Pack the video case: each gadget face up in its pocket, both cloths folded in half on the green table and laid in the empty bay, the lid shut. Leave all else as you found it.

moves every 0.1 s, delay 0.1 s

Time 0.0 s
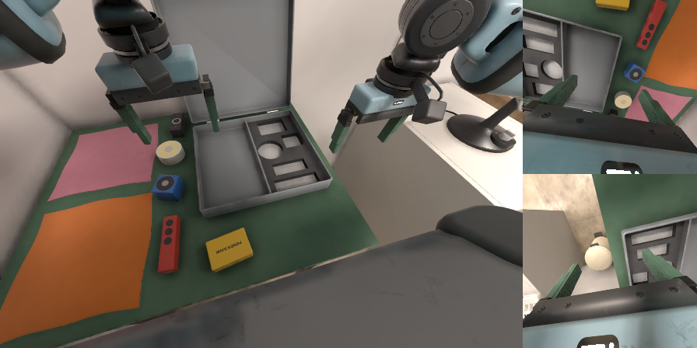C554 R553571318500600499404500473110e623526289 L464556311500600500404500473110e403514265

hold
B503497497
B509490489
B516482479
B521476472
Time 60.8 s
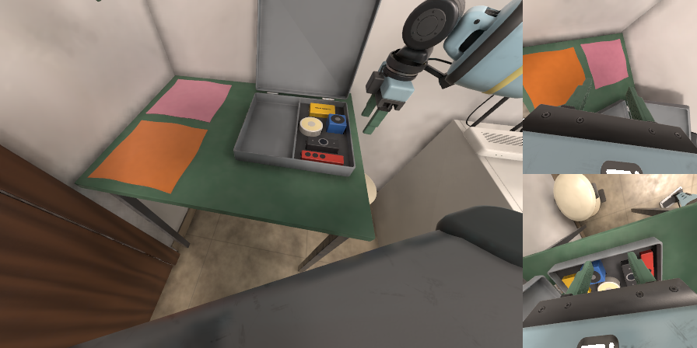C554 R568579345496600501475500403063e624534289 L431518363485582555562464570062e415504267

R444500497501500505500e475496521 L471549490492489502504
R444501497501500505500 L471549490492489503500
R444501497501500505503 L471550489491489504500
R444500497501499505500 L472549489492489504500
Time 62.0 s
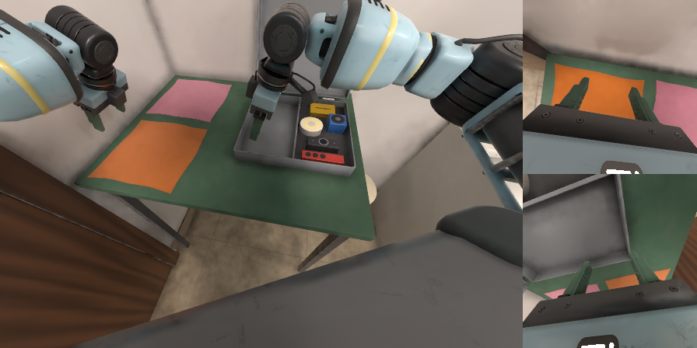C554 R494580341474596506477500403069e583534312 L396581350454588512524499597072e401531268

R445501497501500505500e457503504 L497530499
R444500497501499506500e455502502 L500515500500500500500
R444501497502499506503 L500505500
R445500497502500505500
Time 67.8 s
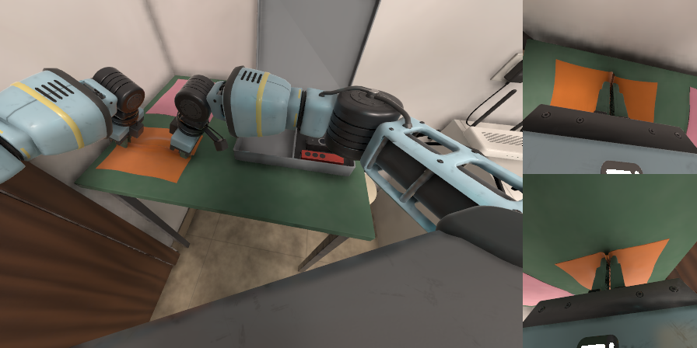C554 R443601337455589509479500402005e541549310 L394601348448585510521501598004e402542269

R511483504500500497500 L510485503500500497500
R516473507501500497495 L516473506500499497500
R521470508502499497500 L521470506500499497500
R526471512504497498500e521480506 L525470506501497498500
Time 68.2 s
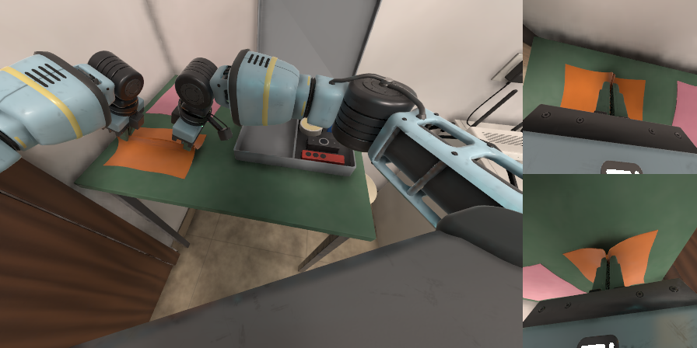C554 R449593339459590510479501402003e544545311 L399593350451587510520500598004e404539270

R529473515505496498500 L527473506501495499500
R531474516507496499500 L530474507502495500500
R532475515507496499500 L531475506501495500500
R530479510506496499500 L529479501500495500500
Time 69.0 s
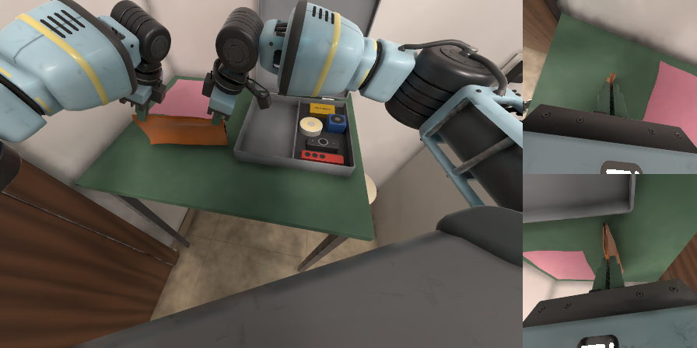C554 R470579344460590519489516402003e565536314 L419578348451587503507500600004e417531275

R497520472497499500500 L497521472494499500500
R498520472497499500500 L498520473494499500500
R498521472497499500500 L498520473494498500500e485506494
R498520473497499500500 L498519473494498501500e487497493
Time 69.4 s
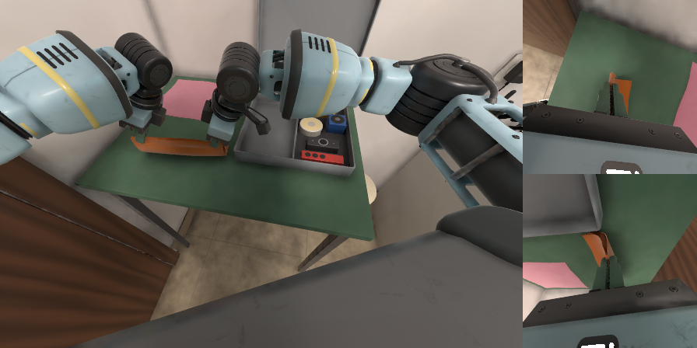C554 R469588332460590514490511401003e567539314 L418587336451587495505508600004e408535272

R498520473497499500500 L498519472494498501500e488493493
R498519473498499500500 L498519472494498500500e489496494
R498520473498499500500 L498520473494499500500e490496494
R498517476497499500500 L498517476495499500500e492497495
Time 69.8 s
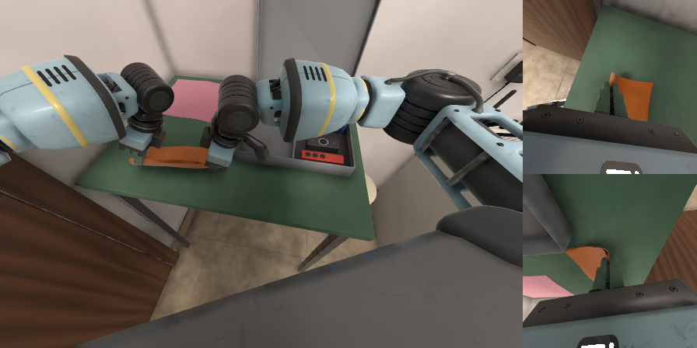C554 R468596320459591511491508401003e567544314 L418595324450586487503517599004e402534269

R499515479498500500523 L498514479495499500522
R499509487499500500500 L499509488497499500500
hold
hold
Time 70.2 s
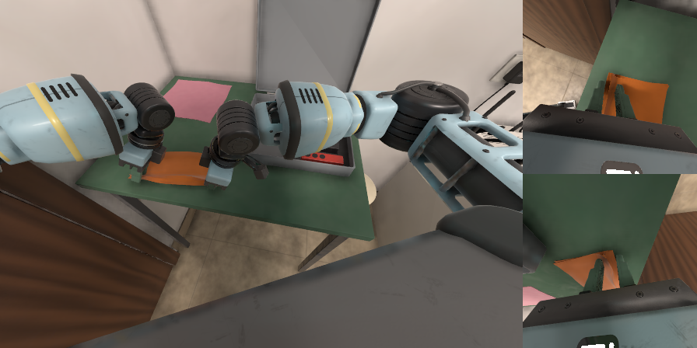C554 R468601313459591509492506401026e567548314 L417600317450585482501522598025e399534267

R500500500 L499502500
R499498493 L499501493
R499496486 L499499487500500500503e491494494
R499493486499500497500 L499494485503501501500e488489491
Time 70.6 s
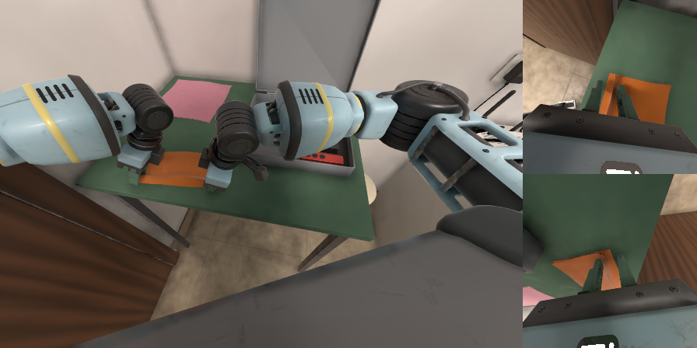C554 R468601311459591508492505401026e566548313 L417600315450585482501521598028e398534266

R499490490498500494506 L499490488507502501504e486488489
R498487495497500492500 L499487495511503502500
R499488498496500491504 L499488498512503503500
R500488500497499492500 L500489500510503502500
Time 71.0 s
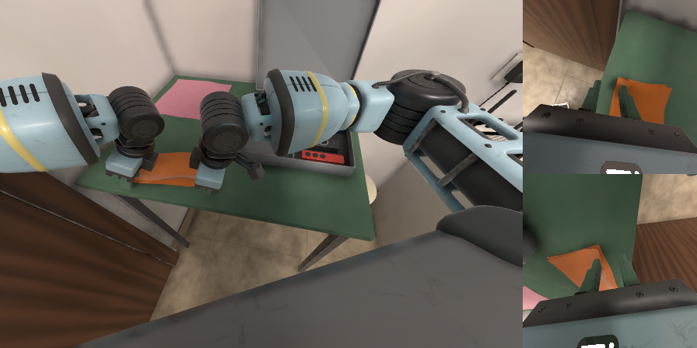C554 R467596307468595505492503400034e562544314 L416595311447585494504509599032e393528262

R500492500497499494500 L501492500508502501500
R500496500498500496500 L501496500504501501500
hold
L500500500500500500500
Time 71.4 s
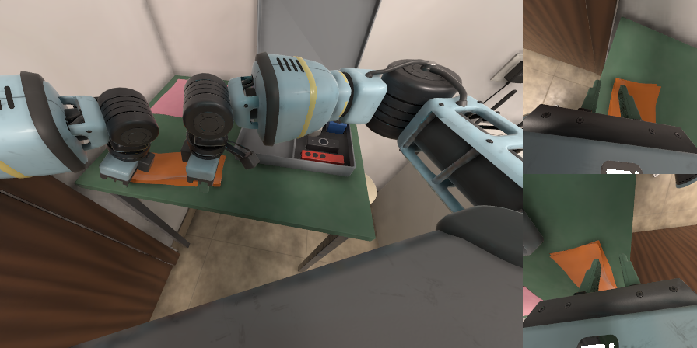C554 R467593307475597502493500400034e557540314 L417592311446584504507500600032e390526259

L500500500
hold
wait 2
R500505503501500500496 L500505502501500500497
R501515507503500500500 L500513506503501500500
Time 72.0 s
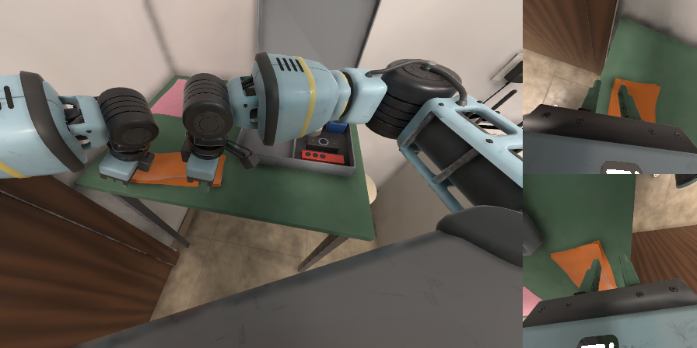C554 R467593307475597502493500400034e557540313 L417592311446584504507500600032e390526259

R501521510504501500493 L501519509504501500497
R501522511505501500500 L501521509504501500500
R500517509504500500500 L500516507503501500500
R500510504 L499509503
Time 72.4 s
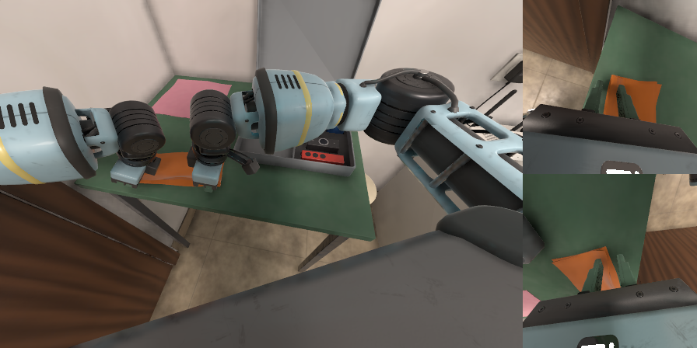C554 R467600311475597507492505400026e557544313 L417599314446584509508495600026e391530261

R500505502 L499505501
hold
R500504501 L499504501
hold
hold
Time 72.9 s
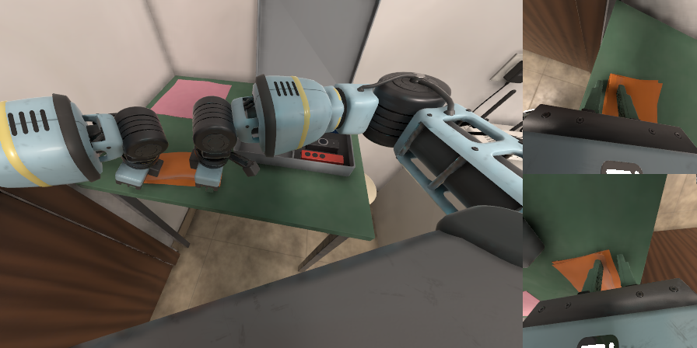C554 R467602312475597508492507401026e557545314 L417601315446583510509494599026e391531261

hold
R500503503500500499493 L499503502500500499493
R500503505500500499487 L499503504500500499487
R500503506 L499503505
R500503502500500500493 L500503504500501500493
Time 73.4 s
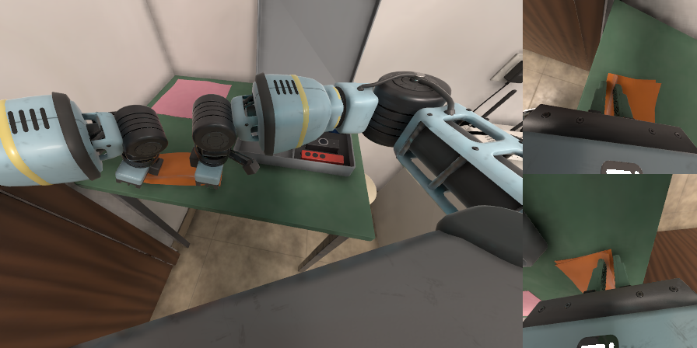C554 R467602313476597509492507401014e557545313 L417601316446584510508494599014e391531261

R500503504 L500503505
R501504506500500500495 L500503505500500500495
R501504507500500500495 L500503506500500500495
R501505508 L499504506
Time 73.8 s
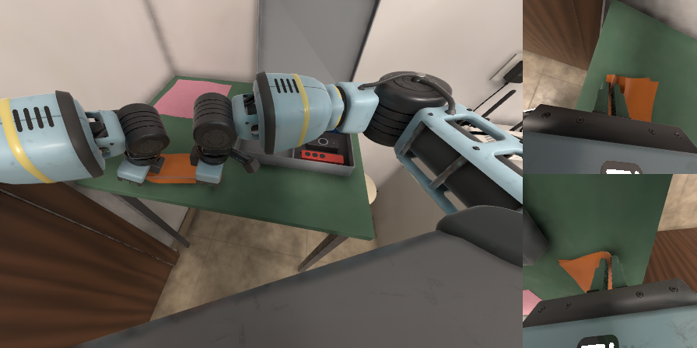C554 R467601314475596509493507401007e557545314 L417600317446583510509494599007e392531262

hold
R501509505500501499500
R501509502
hold
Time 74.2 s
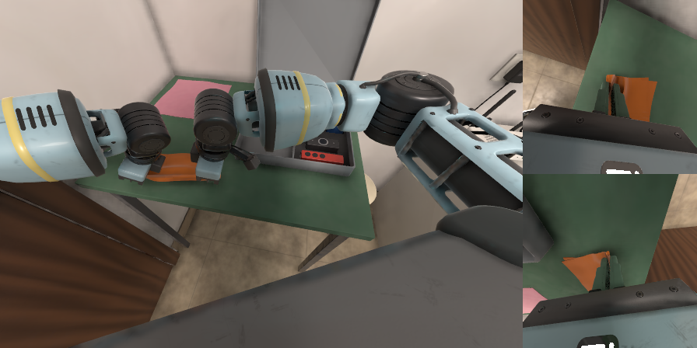C554 R467600315475596509492507401004e558544314 L417600318446583510509494599007e392531263

hold
hold
R501498504 L499493506
R502486508 L499482510
R502474511501500499500 L499473513501500500500
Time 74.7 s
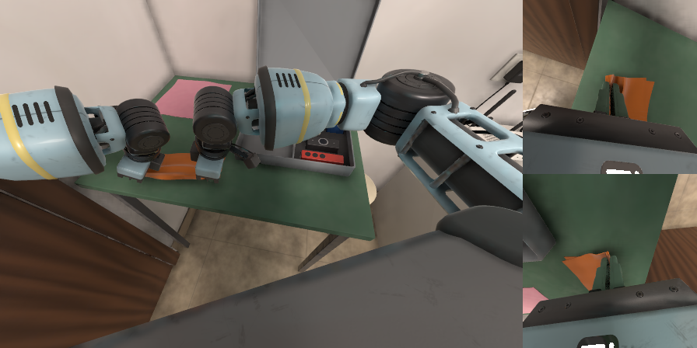C554 R468599316475596509492507401003e558544313 L417598319446584510509494599003e393531262

R503467509502501499500 L501469513502501500500
R504468504503507499500e501477500 L504469516504507499500e503482498
R505472499505512499500 L506472521505513499500
R505474495507515499500 L508474523506517499500
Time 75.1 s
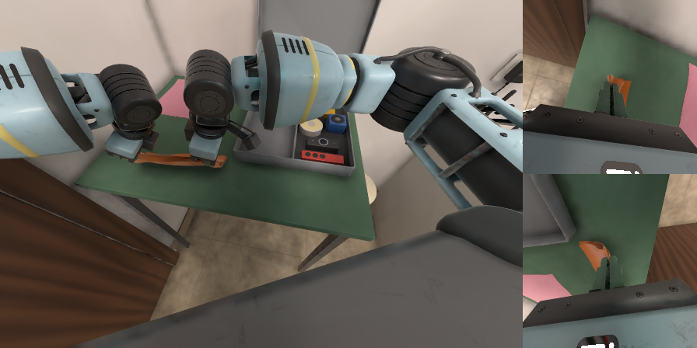C554 R469586319477596514485511402003e558537314 L419586326448584517516490598003e394525262

R505477493507517498500 L510477522506518499500
R504478493507518497500 L511477522506518498500
R504479494507518497500 L512478522506519498500
R503479494506517498500 L514479521506519498500
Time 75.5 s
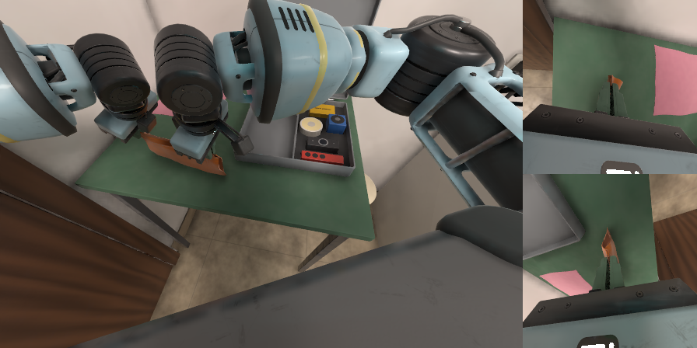C554 R471576316485594529462522410003e555528313 L423576335457583537540481590003e393520261

R502481493504517498500 L515480520506519498500
R503487489498517501500 L517486516504518499500
R504493486493515505500e501497500 L519493511501517499500e501495499
R505499486490514507500e508502502 L522497508499516500500e503496501
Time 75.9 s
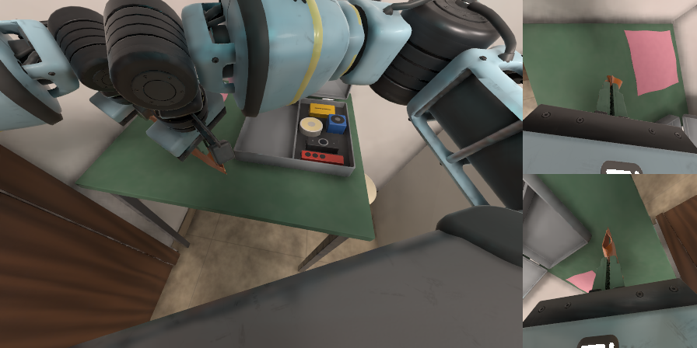C554 R472569313493594534440523423003e550522311 L431569343471581551562475574003e392519259

R505500485489513508500 L521498506499515501500
R504500485488513509500 L521500505499515500500
R503500486489513510500 L521501504499515500500
R502500486490512510500 L522501504499515501500
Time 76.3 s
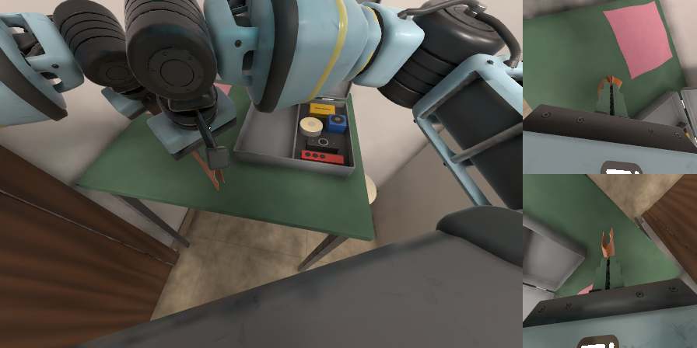C554 R474569307486597520424503435003e554525312 L440568345483582555577476559003e394518260

R502500487491512511500 L523500503499515501500
R502501487491513512500 L523500502499515501500
R502501487491513512500 L524500502499515501500
R501500488492512512500 L524500501499514501500
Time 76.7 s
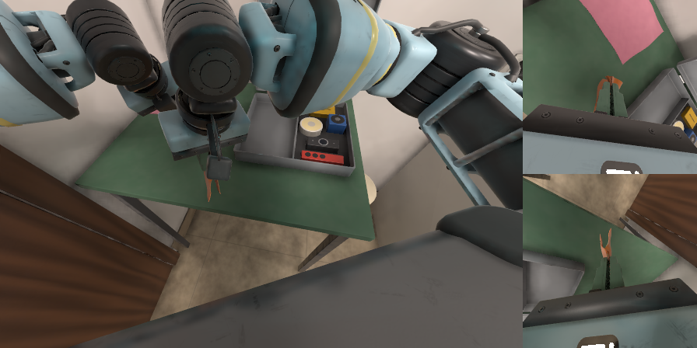C554 R474569301473596512414482452003e561530314 L450568346494583556589479541003e396519262

R501500489493512512500 L524500501499515501500e508498505
R500501490494513513500 L524500500499515501500
R500501490495513514500 L525500499499515501500
R500500490496512514500 L525500499499514501500
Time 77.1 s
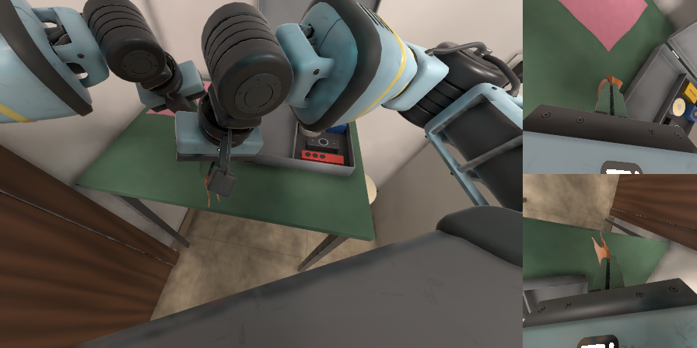C554 R475569297458590510412462472004e568536314 L460568346505584554596481522003e399519265

R500500491496511513500e516511499 L524500498500514501500
R500500493497509511500 L520500498500512501500
R499500495498507508500 L515500499500509501500
R499500497499504505500 L508500500
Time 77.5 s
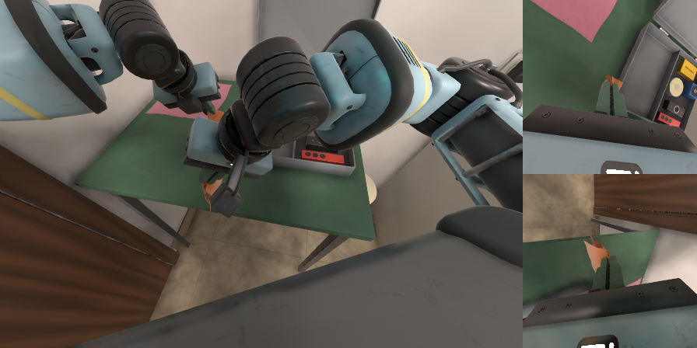C554 R475569294444582514417446488004e575540313 L470568345513585551598483504003e402520267

hold
hold
hold
hold
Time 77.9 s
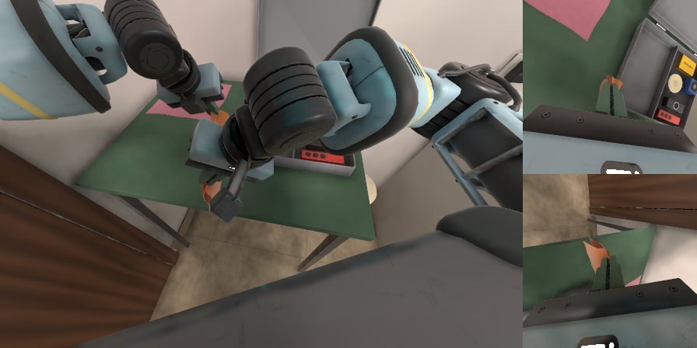C554 R475569294442580515418443490004e576542313 L471568344514585551599483502003e403520267

hold
hold
hold
hold
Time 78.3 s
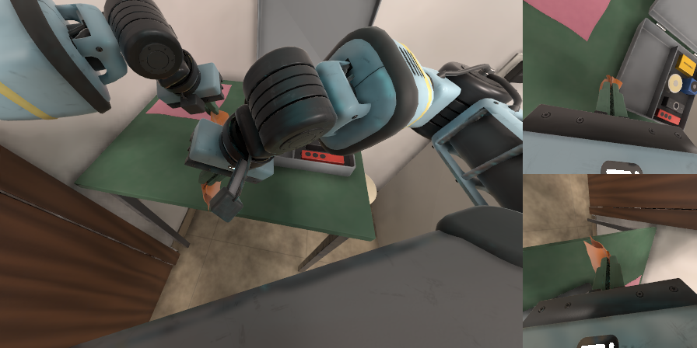C554 R475569294442580515418443490004e576542313 L471568344514585551599483502003e403520267

hold
hold
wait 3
B502501499
B511503493
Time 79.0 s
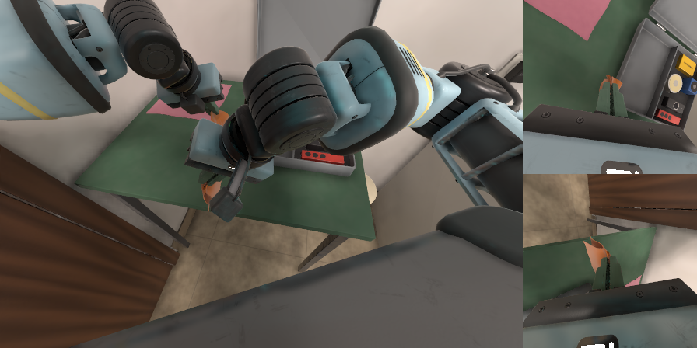C554 R475569294442580515418443490004e576542313 L471568344514585551599483502003e403520267

B524506483
B537510474
R498502502 B548513467
B555514462
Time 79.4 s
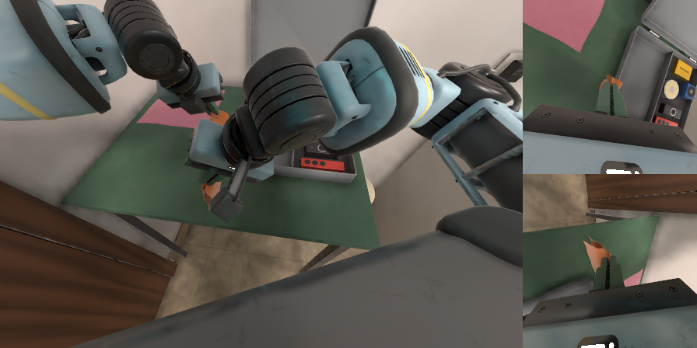C554 R475568294442580515418443490004e575542312 L471568344514585551599483502003e403520264

B558514459
B558514460
B553514463
B545512468
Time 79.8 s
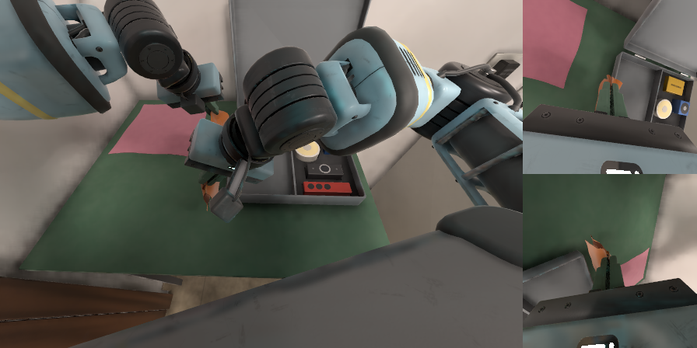C554 R475569293442580515418443490004e576542311 L471568344514585550599483502003e404520263

B534509475
B521505485
hold
hold
